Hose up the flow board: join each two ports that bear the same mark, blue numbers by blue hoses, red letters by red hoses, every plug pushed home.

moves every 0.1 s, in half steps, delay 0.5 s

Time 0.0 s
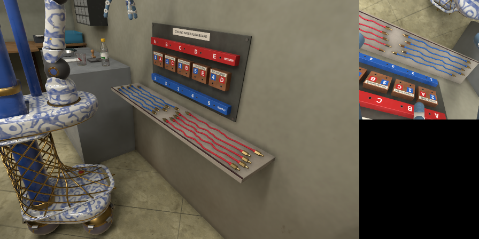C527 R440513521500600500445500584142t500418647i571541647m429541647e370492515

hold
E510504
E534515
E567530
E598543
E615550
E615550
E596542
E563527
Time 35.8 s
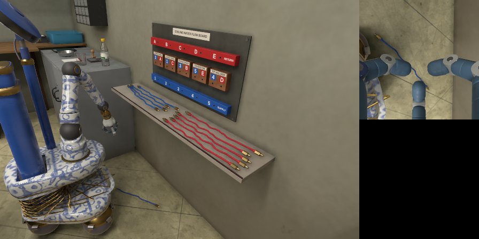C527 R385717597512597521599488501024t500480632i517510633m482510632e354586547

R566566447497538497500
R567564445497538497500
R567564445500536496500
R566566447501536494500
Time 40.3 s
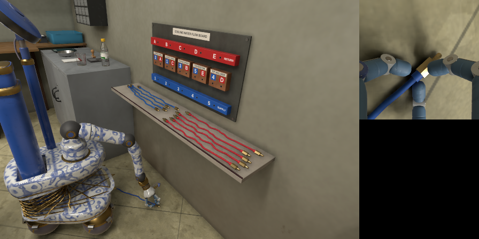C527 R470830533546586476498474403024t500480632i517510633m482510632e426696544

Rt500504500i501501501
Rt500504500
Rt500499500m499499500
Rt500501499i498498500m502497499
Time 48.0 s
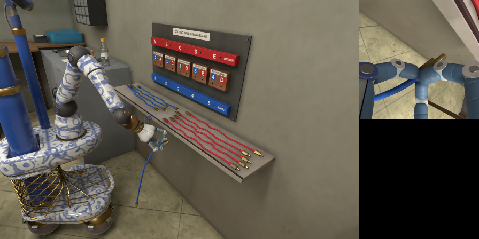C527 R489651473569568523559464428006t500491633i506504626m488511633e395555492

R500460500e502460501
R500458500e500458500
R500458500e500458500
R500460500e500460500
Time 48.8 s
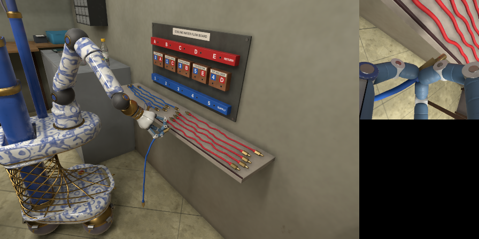C527 R489633473569568523559464428006t500491633i506504626m488511633e395535492

R500460500e501460498
R500460500e503460499
R500458500e500458500
R499458502e500458500
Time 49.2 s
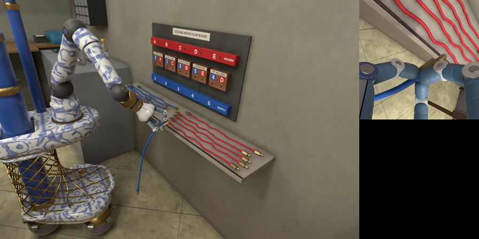C527 R489625473569568523559464428006t500491633i506504626m488511633e394528492

R500456500e500458500
R500456500e500458500
R500458500e500458500
R500460500e502460501
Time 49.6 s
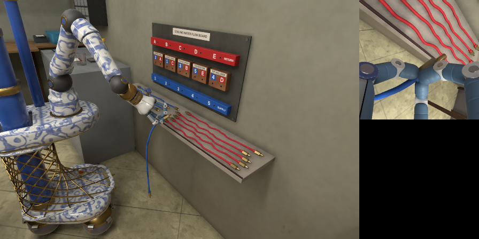C527 R489616473569568523559464428006t500491633i506504626m488511633e395519492

R500458500e499460502
R500460500e500460500
R500462500e501460498
R500464500e503460499
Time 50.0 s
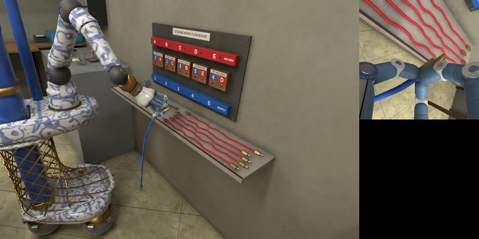C527 R489605473569568523559464428006t500491633i506504626m488511633e395508492

R498468499e505462498
R500476500e503472497
R500482500e501482498
R500488500e499490502
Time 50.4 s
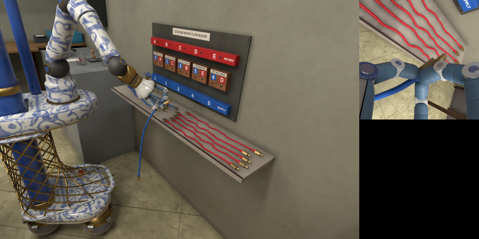C527 R489597473569568523559464428006t500491633i506504626m488511633e395499492

hold
hold
R515498505500496500500
R536500512500490500500
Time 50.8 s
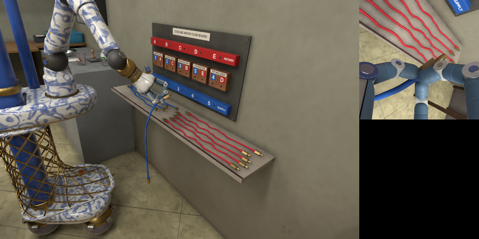C527 R489592473569568523559464428006t500491633i506504626m488511633e396493491

R563506520499484502500
R583508525499480502500
R594512530499478502500
R595518533497478501500
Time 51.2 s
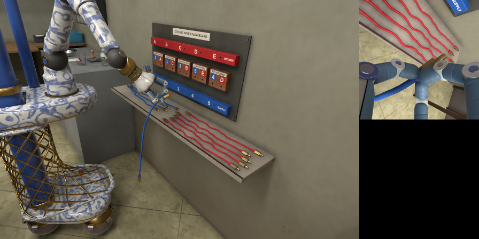C527 R490591473569568523560464428006t500491633i506504626m488511633e396492491

R590528535497480501500
R583536536497484501500
R576544535497486503500
R572548535497490503500
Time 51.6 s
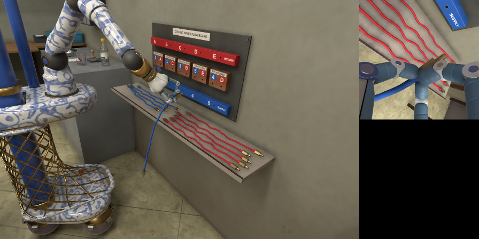C527 R507593479564570533570464438006t500491633i506504626m488511633e409502490

R564552534497492503500
R556554532497492503500
R544544525
R529530518500498500500
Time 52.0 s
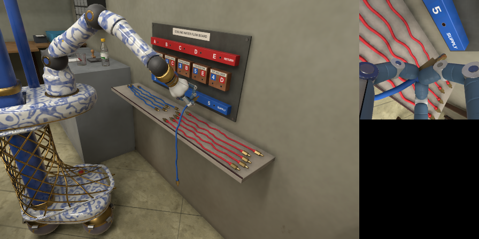C527 R523600486558571539578465448006t500491633i506504626m488511633e420514491

R514512509
R505504503498500499500
hold
R500498500
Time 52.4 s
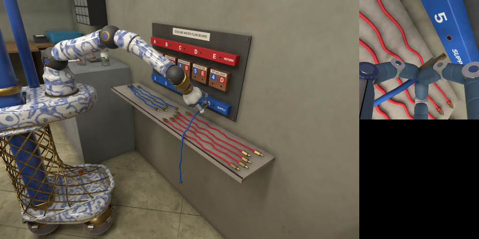C527 R537613493552574541583467455006t500491633i506504626m488511633e433536494

hold
hold
hold
R500498500
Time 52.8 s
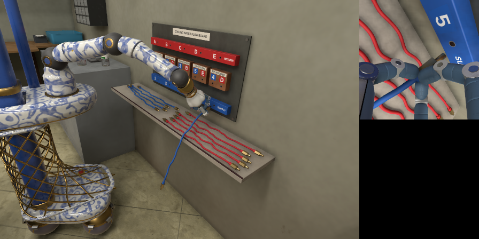C527 R539615494552575541583466456006t500491633i506504626m488511633e434540495

hold
hold
R500498500
hold
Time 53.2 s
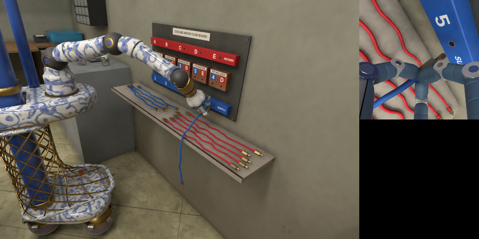C527 R539615494552574541583466456006t500491633i506504626m488511633e434540495

hold
R506500507502502501500
R511502514502506501500
R514504517
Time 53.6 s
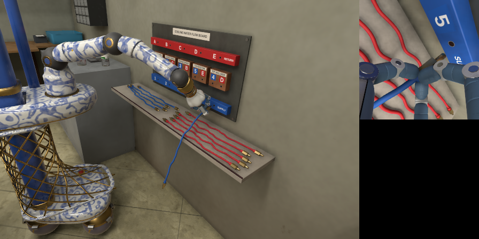C527 R539614494553574541583466455006t500491633i506504626m488511633e434539495

R512500517502504501500
R507500510
R503500503500500500500
hold
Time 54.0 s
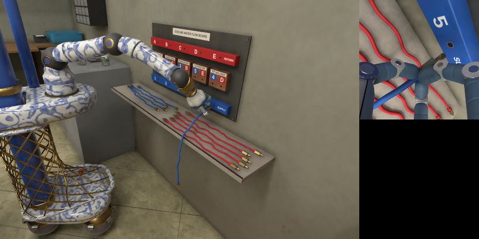C527 R540615496553574541582467454006t500491633i506504626m488511633e434540496

hold
hold
hold
R504498502
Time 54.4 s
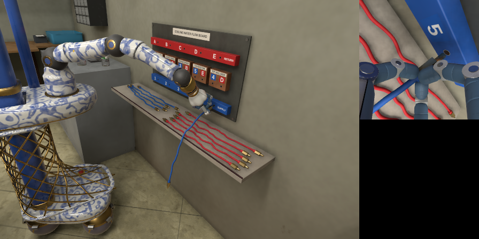C527 R542615498553574540582468452006t500491633i506504626m488511633e435542497

R506498505
R508500506
R508498506
R505494503504500495500
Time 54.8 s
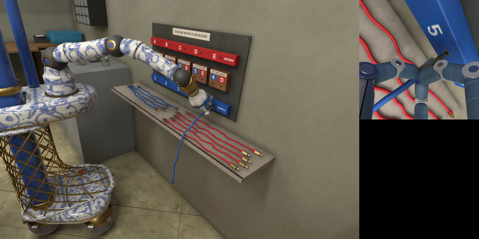C527 R542615498553574540582468452006t500491633i506504626m488511633e435542497

R502488501507500490500e494486484
R502484501510500487500e492482479
R503482503511500485500e492482479
R504484502510500487500
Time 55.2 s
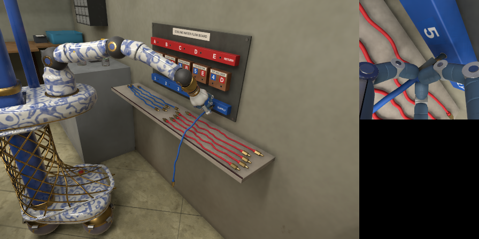C527 R543615499553574540582468452006t500491633i506504626m488511633e435544497

R503488503509500489500
hold
hold
hold
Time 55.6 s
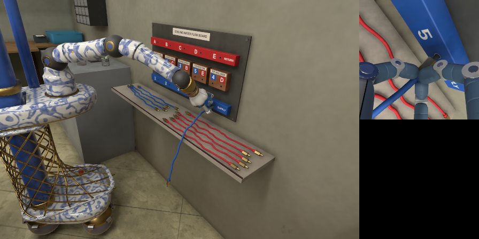C527 R544612499559567545579464450006t500491633i506504627m488511633e434541493

hold
R508498506
R513498510t500511492i497498498m512489490
R514498513t500512492
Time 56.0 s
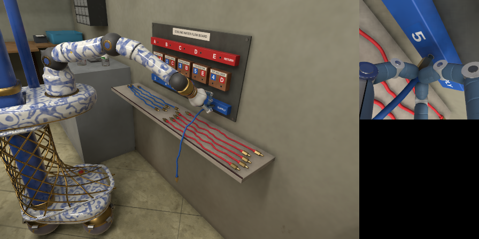C527 R544611499562562548577462448006t500491633i506504627m488511633e433540491

R517498516501500498500
R522500519m513489490
R522500519
R518498517
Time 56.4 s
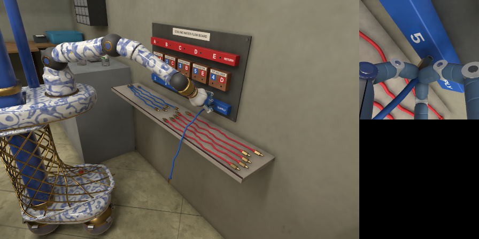C527 R545611500562562548577463448006t500490633i506504627m488511633e433541492

R517498515
R510498511
R504498506
R499498502
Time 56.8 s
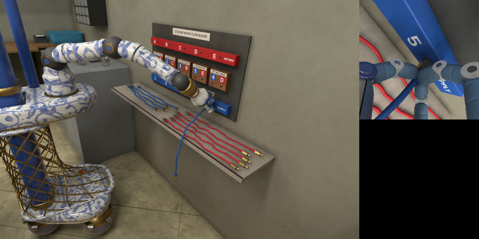C527 R546611501562562548577463449006t500490633i505504626m488510633e434544493

R496498500
R496498500
hold
Ri497497498
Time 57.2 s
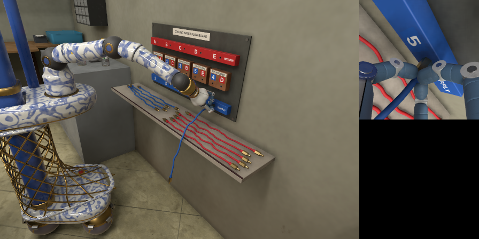C527 R546611501562562548577462448006t500490633i505504626m488511633e434543493

hold
hold
hold
hold
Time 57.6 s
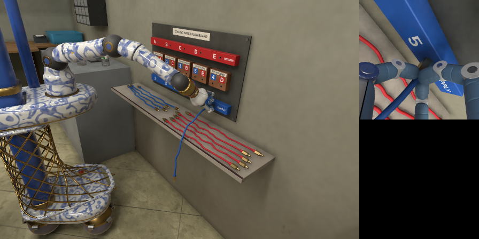C527 R546611501562561548577462448005t500492633i505505627m488512634e434541492

Rt500512492m513487489
hold
hold
hold
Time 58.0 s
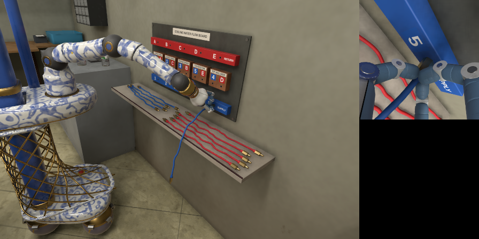C527 R546611501562561548577462448005t500492634i505505627m488512634e434542492

hold
hold
hold
hold
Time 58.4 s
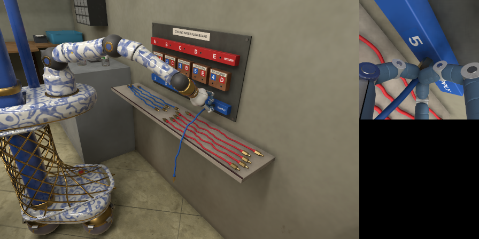C527 R545611501562561548577462448005t500492634i505505627m488512634e434541492

hold
hold
hold
hold
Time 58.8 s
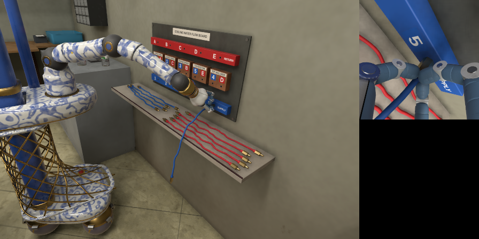C527 R545611501562561548577462448005t500492634i505505627m488512634e434541492

hold
hold
hold
hold
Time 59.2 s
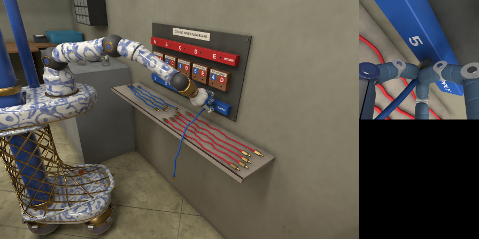C527 R545611501562561548577462448005t500492634i505505627m488512634e434541492

Ri496496498m514487488
hold
hold
hold
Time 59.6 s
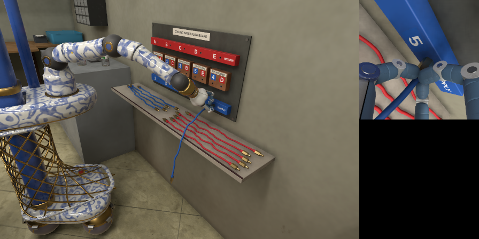C527 R545611501562561548577462448005t500492634i505505627m488512634e434541492

hold
hold
hold
hold
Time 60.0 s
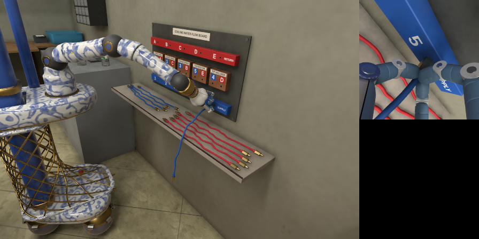C527 R545611501562561548577462448005t500492634i505504628m488512634e434541492

hold
hold
hold
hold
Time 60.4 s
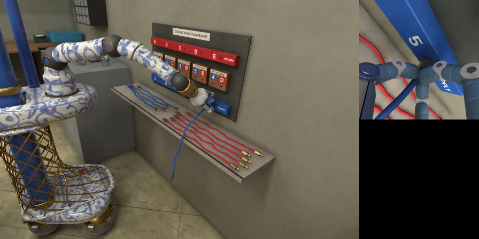C527 R545611501562561548577462448005t500492634i505504628m488512634e434541492

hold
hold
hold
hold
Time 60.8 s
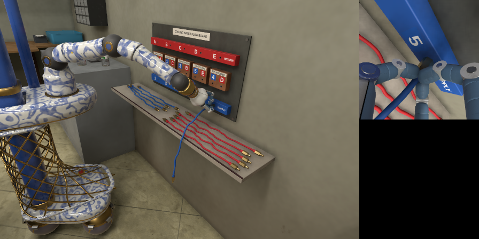C527 R545611501562561548577462448005t500492634i505504628m488512634e434541492

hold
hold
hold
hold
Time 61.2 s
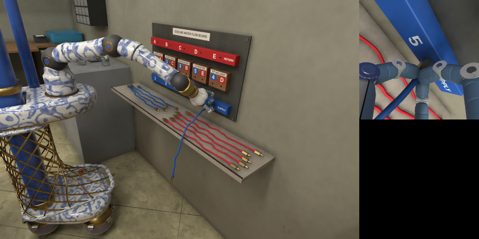C527 R545611501562561548577462448005t500492634i505504628m488512634e434541492

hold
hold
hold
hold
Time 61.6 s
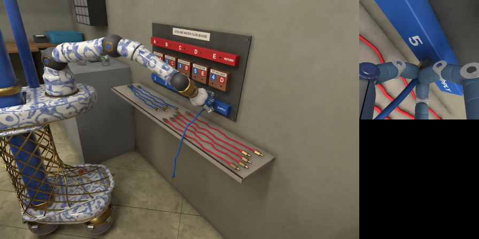C527 R545611501562561548577462448005t500492634i505504628m488512634e434541492

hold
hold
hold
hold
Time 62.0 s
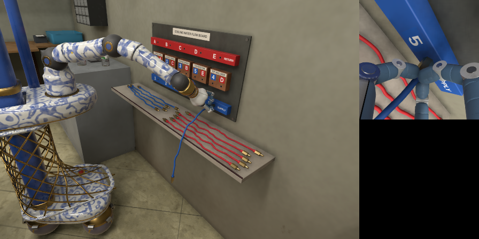C527 R545611501562561548577462448005t500492634i505504628m488512634e434541492

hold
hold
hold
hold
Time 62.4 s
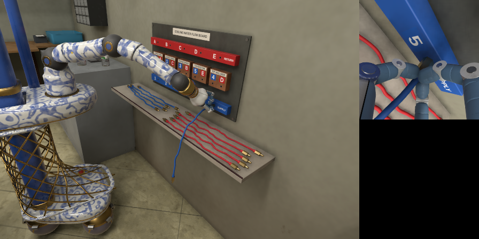C527 R545611501562561548577462448005t500492634i505504628m488512634e434541492

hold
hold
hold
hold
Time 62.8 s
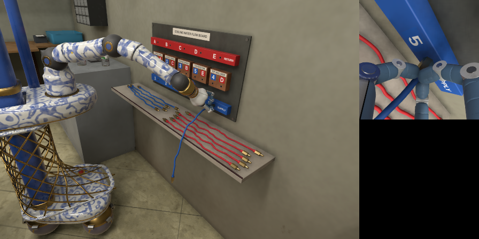C527 R545611501562561548577462448005t500492634i505504628m488512634e434541492

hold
Rt500513491i496496497m515488488
Rt500509492i498497498m512489489
R499498497t500498496i505502502m504494494
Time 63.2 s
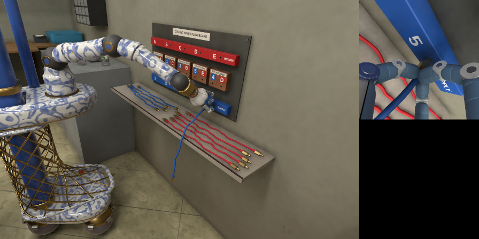C527 R545611501562561548577462448005t500492634i505504628m488512634e434541492

R497496497t500488499i512505504m495499497
R492482494t500487499i513507505m493501499
R484468488t500488500m492501500
R469458477t500495500i505503502m494500501
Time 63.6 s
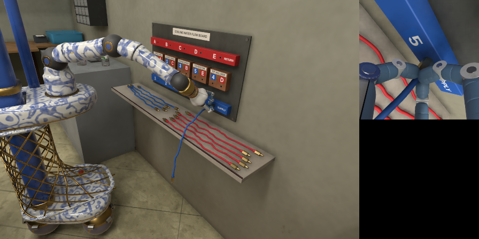C527 R545611501562561548577462448005t500492634i505505628m489512635e434541492

R458454467t500499500m498499500
R461460469
R472474479
R485488489
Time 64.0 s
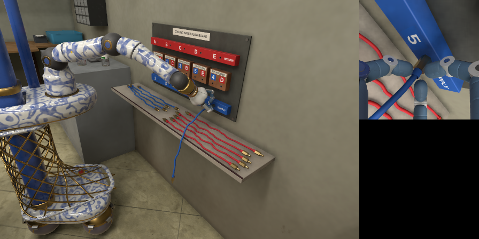C527 R544608499563561548577462448025t500479633i517510632m483512633e432538492

R495496496
hold
hold
hold
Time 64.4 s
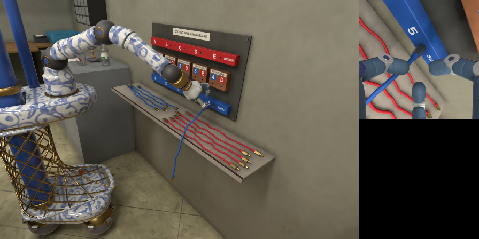C527 R537600494563561548577462448028t500478633i518511633m481511633e428528490

hold
B497502502
B488506510
B475512521
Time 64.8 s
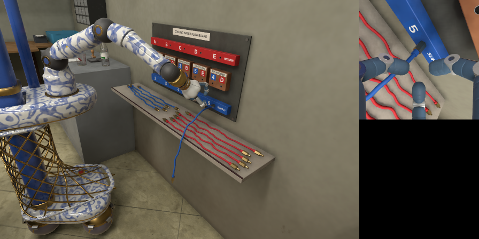C527 R535599493563561548577462448028t500478633i519511633m481511633e427526489

B466516528
B465517528
B472514523
B484508513
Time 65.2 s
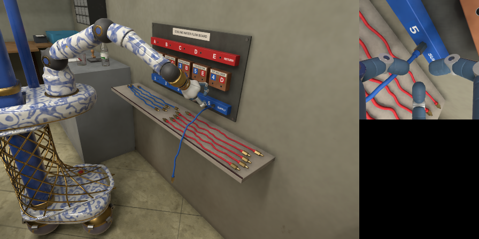C527 R535599494562562549577462449028t500478633i519511633m481511633e426526489

hold
hold
hold
hold
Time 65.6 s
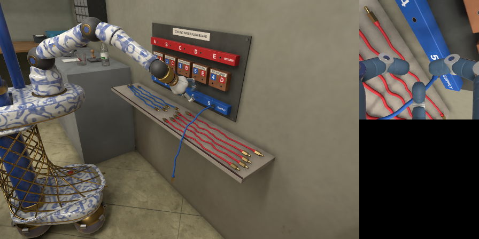C527 R518599508558561554581462456028t500478633i519511633m481511633e410526495

hold
hold
R488500512498498499500t500501500i500499500
R475500527498494499500t500503498i497498498m504498498
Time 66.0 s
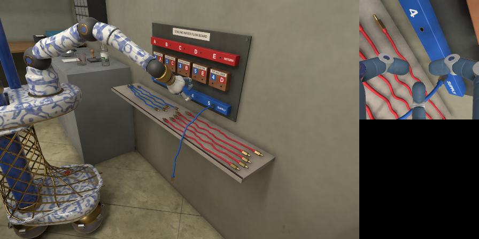C527 R517599509557561554582462456028t500478633i519511633m481511633e409526495

R460502548496490500500t500502500i499499500m502499500
R446504564494486499500t500503499i496498498m504498498
R436504574492484498500t500505498i493496496m507496496
R434504577492482498500t500500501i500500501m499501501
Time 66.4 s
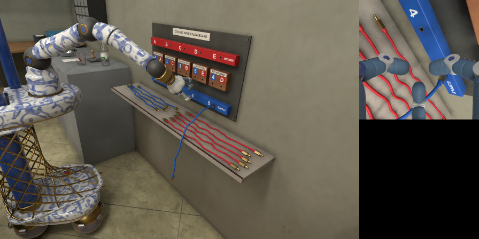C527 R516599510557561554582462457028t500478633i519511633m481511633e409525495

R433504579491482499500t500498501e472458521
R432504581491482499500
R432502581492482498500i502501501
R434504582492480498500
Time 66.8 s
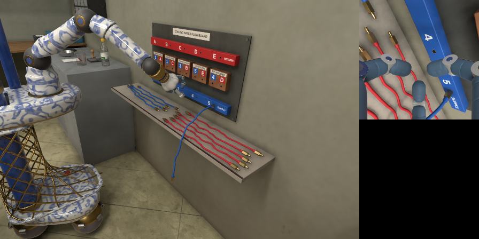C527 R505600523553563557585458466019t500482631i515509631m485508631e404515500

R433504579493482500500
R433504579493482500500
R433504579492482498500
R435504580492482498500e478480522
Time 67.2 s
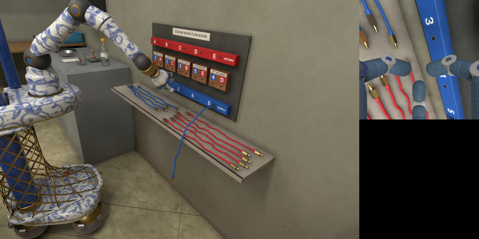C527 R489601541547565559587455481023t500480632i516510633m483510633e397506505

R432504581491482499500e480482523
R432504581491482499500
R434504582492482498500
R435504580492482498500
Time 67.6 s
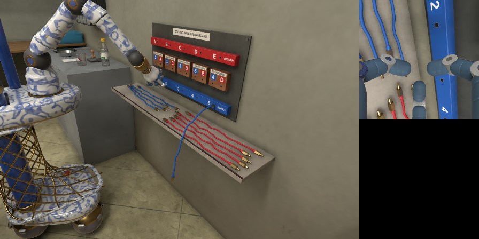C527 R476602556541568561588453493024t500480632i517510633m482510633e393502510

R433504579492482498500
R432504581492482498500
R432504581494482499500
R432504581493482500500
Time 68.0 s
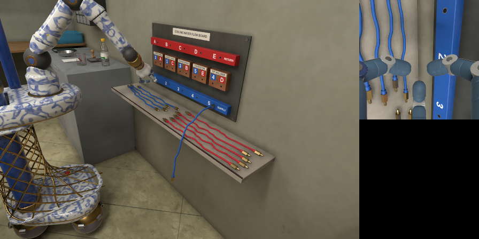C527 R461603574534571561587451508024t500480632i517510633m482510633e388498515

R434504582491482499500
R435504580492482498500
R437510579491480499500
R441518577489478503500
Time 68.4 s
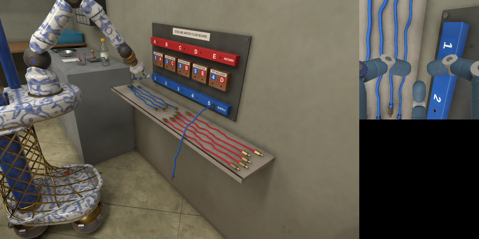C527 R446604591527574561584450523024t500480632i517510633m482510633e384495522

R447528575487476506500
R452534574487474511500
R457540570486472512500
R463546564483472513500e503552574
